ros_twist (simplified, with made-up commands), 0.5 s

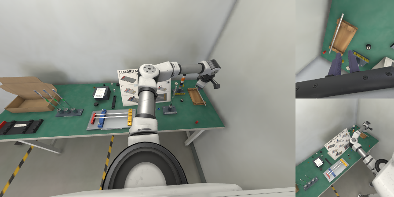R 759 -424 193, 28 -24 -93, -58 73 -36, 18. Base. Head -3 50. Camera 247 -4 701, 64 -3 -77, -5 -100 0

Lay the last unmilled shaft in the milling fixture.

twist: {linear: {x: -0.023, y: -0.147, z: -0.113}, angular: {x: 0.26, y: -0.09, z: -1.03}}
gripper: {position: 0.018}
cmd_vel: {linear: {x: 0.000, y: 0.000}, angular: {z: 0.000}}
head: {pan: 0.00, tilt: 0.00}
